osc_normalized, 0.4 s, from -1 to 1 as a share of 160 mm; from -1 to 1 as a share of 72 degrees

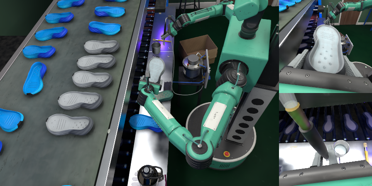R 602 -284 902, 72 29 -64, 39 -92 2, 15. L 480 255 1021, 19 -90 -40, -98 -13 -16, 97. Base. Camera 151 981 1920, 32 -53 -78, -92 -38 -11

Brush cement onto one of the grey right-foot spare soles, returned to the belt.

[-0.001, 0.002, 0.001, 0.000, 0.000, 0.000, 0.99, -0.095, 0.581, 0.404, -0.141, 0.013, 0.265, -0.58, 0.000, 0.000, 0.000]
